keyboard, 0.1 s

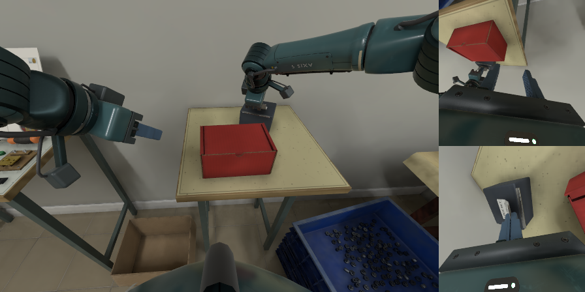R 132 289 546, 20 82 54, -30 58 -76, 0. L -152 206 283, 27 71 65, -92 -1 40, 50. Base. Head 0 41. Camera 400, 0 66 75, 100 0 0

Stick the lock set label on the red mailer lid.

R> d2 r12 w3 x1
